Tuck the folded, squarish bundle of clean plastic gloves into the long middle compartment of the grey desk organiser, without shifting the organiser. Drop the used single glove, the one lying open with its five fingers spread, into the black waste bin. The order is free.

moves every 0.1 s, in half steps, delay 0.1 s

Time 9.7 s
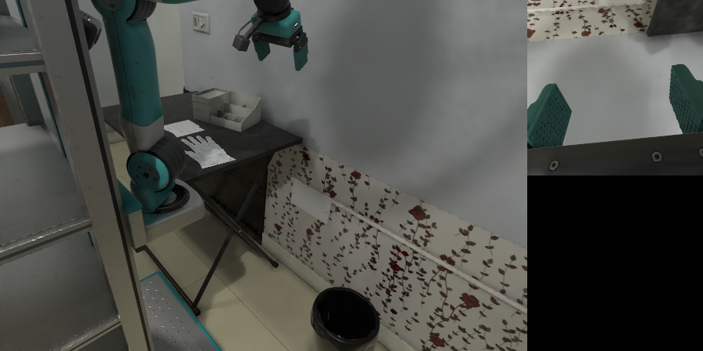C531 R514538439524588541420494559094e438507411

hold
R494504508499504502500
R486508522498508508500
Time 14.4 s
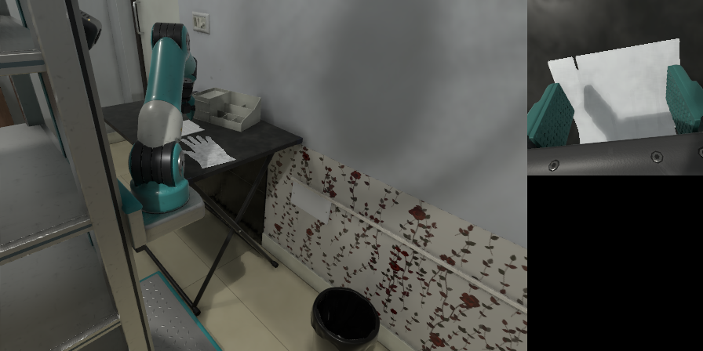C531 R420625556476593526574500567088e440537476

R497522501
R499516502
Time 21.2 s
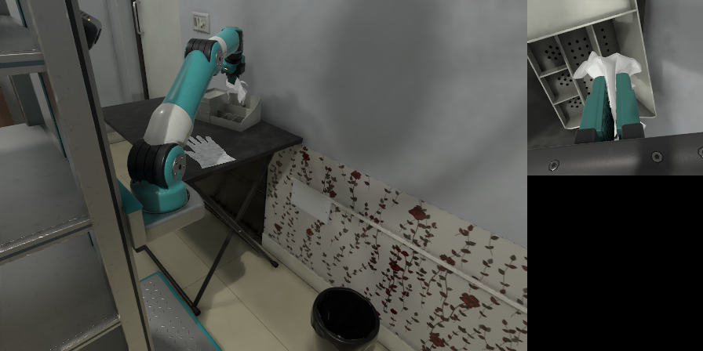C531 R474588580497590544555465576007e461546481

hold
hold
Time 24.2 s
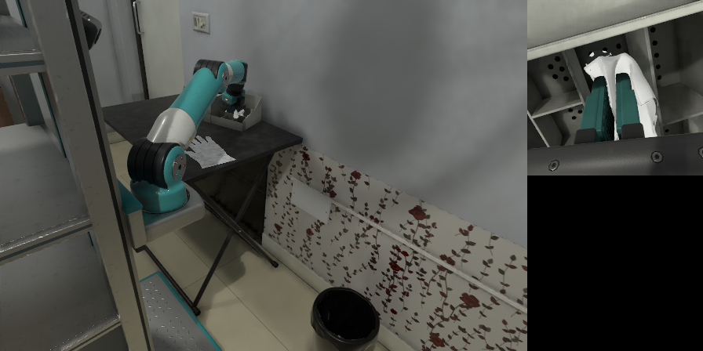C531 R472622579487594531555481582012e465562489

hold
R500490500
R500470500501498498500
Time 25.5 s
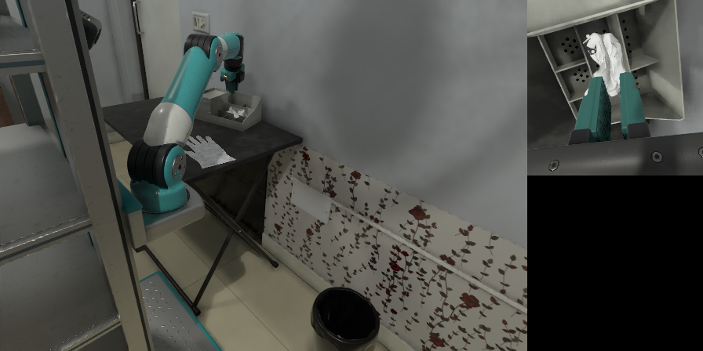C531 R473595575493591540553469579013e461543479

hold
R497502492499506502503
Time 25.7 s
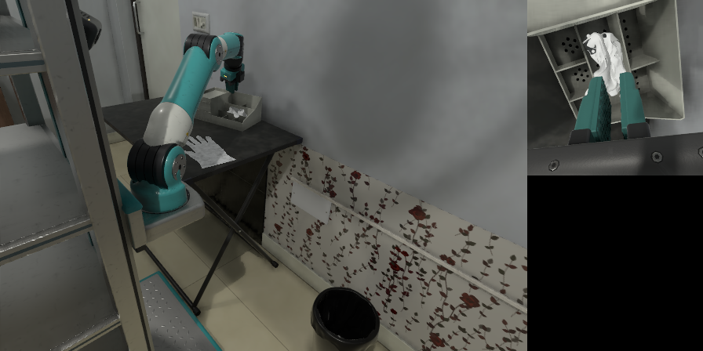C531 R473595575493591540553469579013e461543479

R496502482498512504510
R491502470497520505500
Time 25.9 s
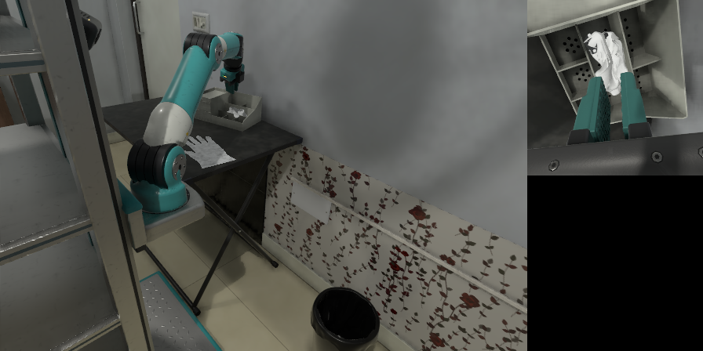C531 R473595574494591540556470577023e461542478

R490504459494528508508
R487506451494534508500
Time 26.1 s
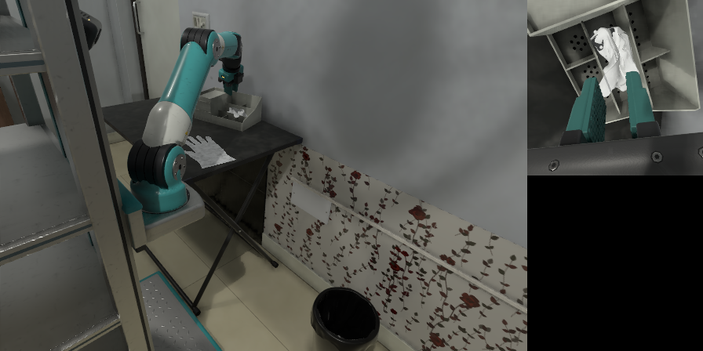C531 R472596570495592539562472573031e460539476

R488508446495536509509
R484506444495536509500
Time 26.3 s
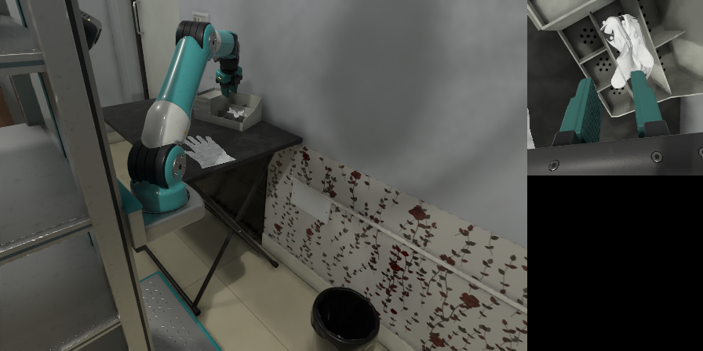C531 R471597565497593538572476565039e458535473

R487508443495536509509
R486508441496538507500
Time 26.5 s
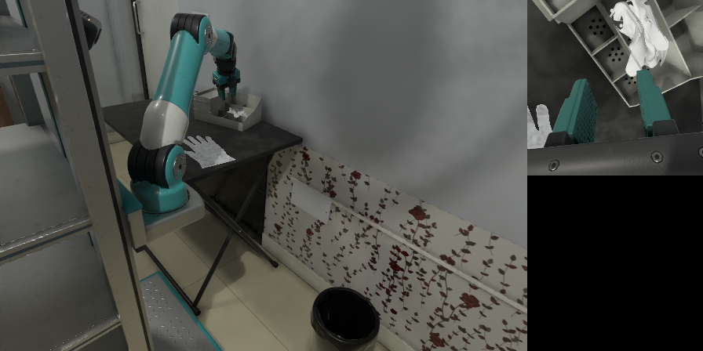C531 R469597559499593537581479555048e456530468

R486508441498538508508
R485506442498538508500
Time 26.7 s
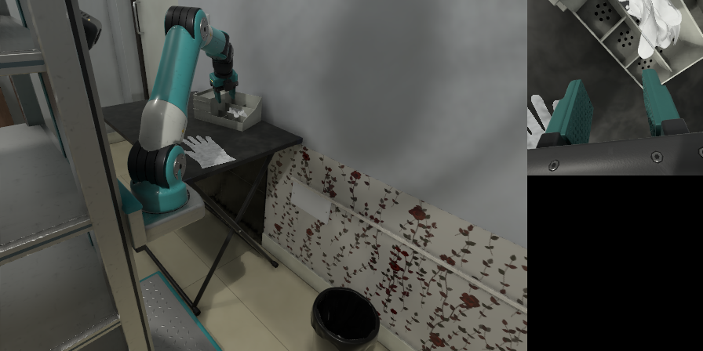C531 R468598553501593536588482544057e454526464

R486508441498538508509
R486508441498538508500
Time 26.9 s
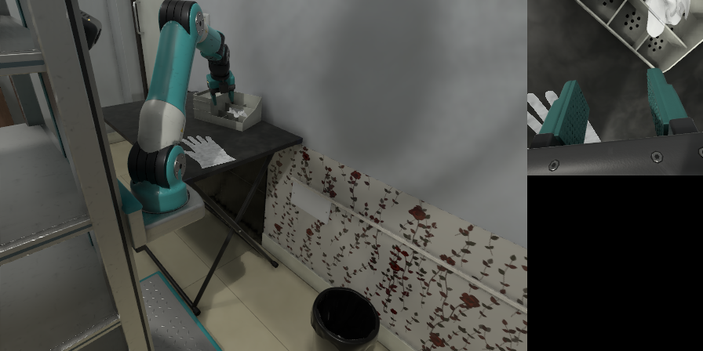C531 R466599547503593536594485531065e452522459

R486508441498538508509
R486510441498538508500
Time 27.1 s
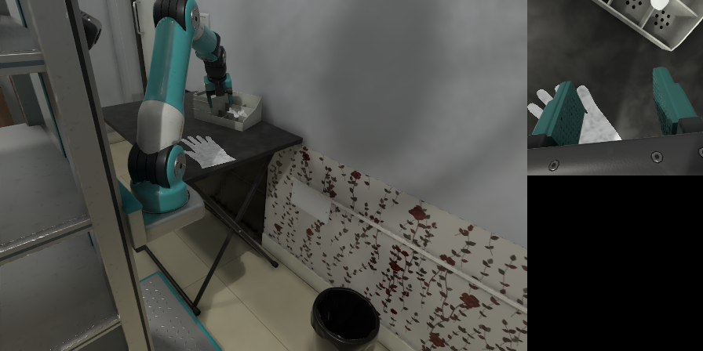C531 R465600541505594535598488518074e451520455

R486510441499538506509
R487510443499536506500
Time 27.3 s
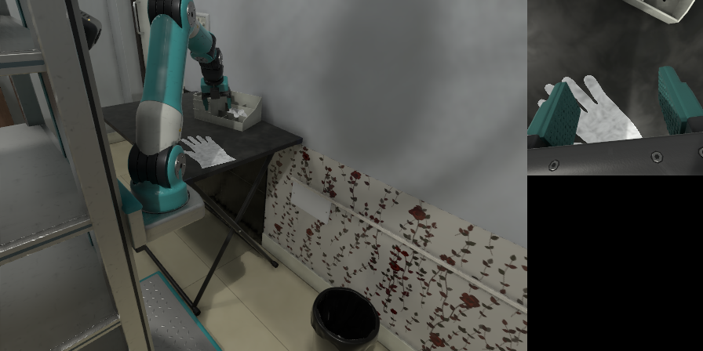C531 R463601535507594534599491504083e449517451

R485508442499538506504
R488510444499538506500
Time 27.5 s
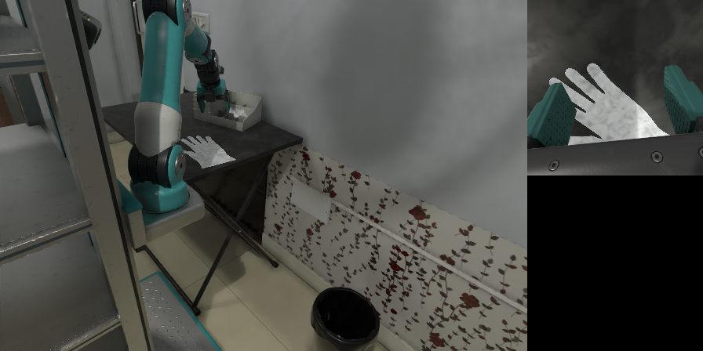C531 R462602529510594532599493491088e447515447

R486510445499538506500
R489512447499538506500
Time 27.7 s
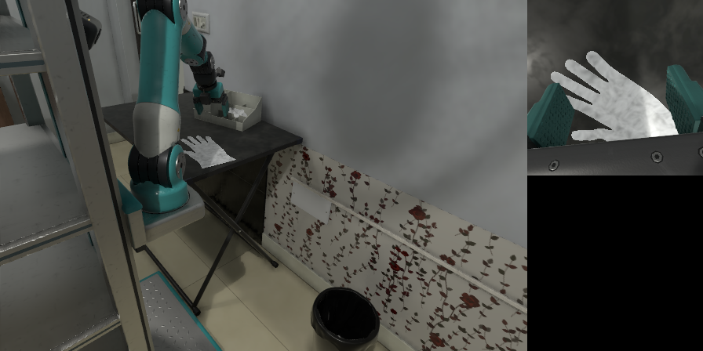C531 R460603523512594531597495477088e446513443

R488510449499538506500
R489510452497538505500
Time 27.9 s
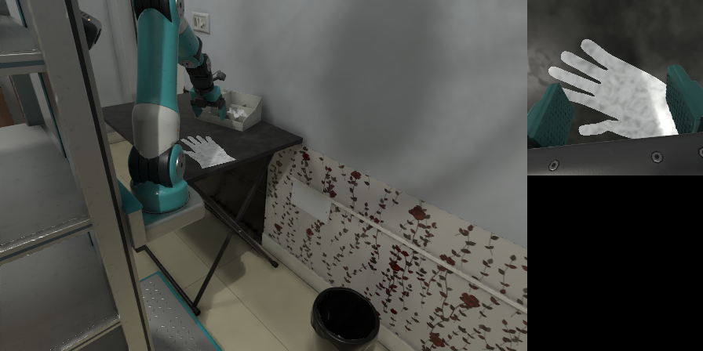C531 R459604517514595529593497464088e445512440

R490512454497538505500
R491512457498538504500
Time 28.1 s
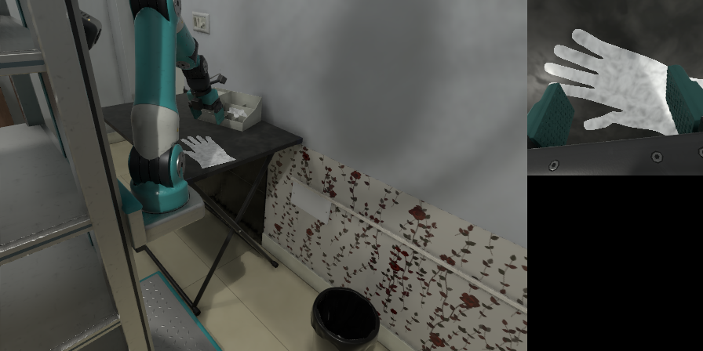C531 R458605512516595526587499451088e444511438

R492512460499538502500
R493512467499538502500
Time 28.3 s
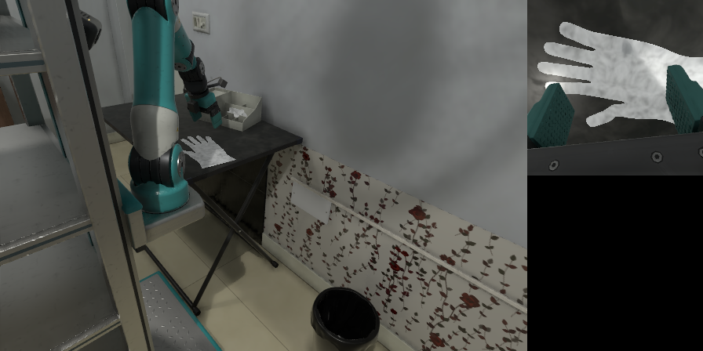C531 R457606508518595523580499439088e443511436

R497516471499538502500
R499526479500534500500
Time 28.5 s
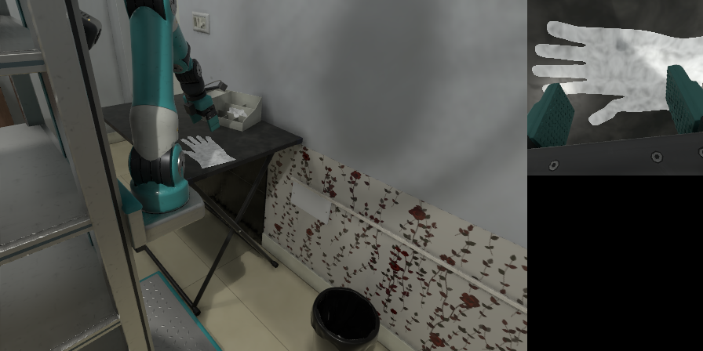C531 R456608505521596521570500429088e442510435

R503536486500528500500
R503540495500516500500
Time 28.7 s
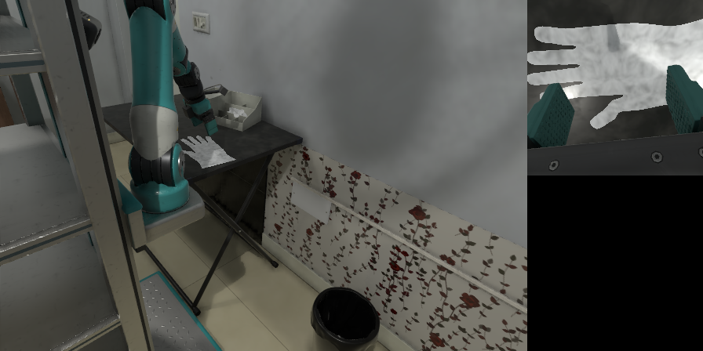C531 R456611503523596518561500421088e442511436

R504536500
R504520502
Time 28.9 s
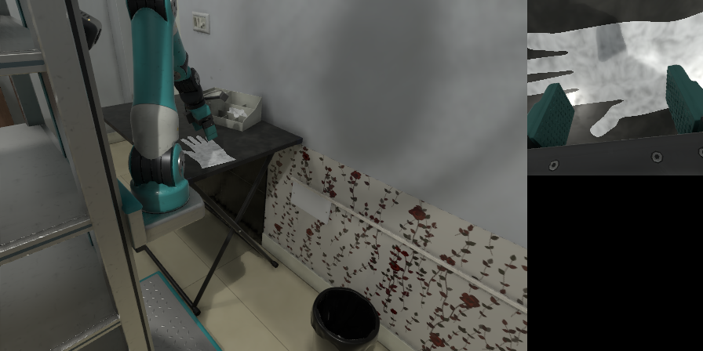C531 R457615502524596517558500418088e442512439

hold
hold
